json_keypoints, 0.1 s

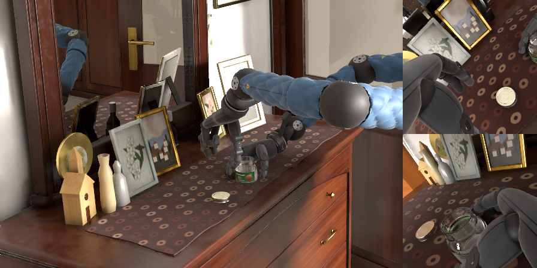R 557 203 25, -25 85 -47, 96 27 -3, 78, tips 16 -1 124, 28 94 125, 6 94 125, -13 40 67. L 514 391 149, 0 0 -100, -97 25 0, 73, tips 16 -2 124, 28 -91 125, 6 -92 125, -13 -40 66. Camera -296 1724 688, 52 -80 -30, -84 -53 -5
{"right": {"points": [587.4, 101.8, 81.6, 510.1, 190.4, 27.0, 604.4, 216.6, 23.9], "thumb": [16.3, -0.7, 123.8], "index": [27.8, 93.5, 124.9], "middle": [5.6, 93.9, 125.2], "ring": [-13.1, 39.9, 66.6]}, "left": {"points": [514.3, 391.0, 268.6, 469.0, 402.9, 148.7, 559.3, 379.7, 148.6], "thumb": [16.2, -1.8, 123.8], "index": [27.6, -91.3, 124.9], "middle": [5.6, -91.7, 124.7], "ring": [-13.1, -40.1, 66.3]}}

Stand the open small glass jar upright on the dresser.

{"right": {"points": [591.1, 91.5, 89.2, 513.9, 180.1, 34.8, 607.9, 206.3, 31.6], "thumb": [16.5, -1.4, 123.7], "index": [27.5, 93.2, 124.9], "middle": [5.6, 93.9, 125.1], "ring": [-13.1, 40.5, 71.5]}, "left": {"points": [514.6, 391.2, 268.4, 469.2, 403.0, 148.5, 559.5, 379.8, 148.4], "thumb": [16.3, -1.8, 123.8], "index": [28.0, -91.3, 124.9], "middle": [5.6, -92.3, 124.7], "ring": [-13.3, -40.2, 65.8]}}
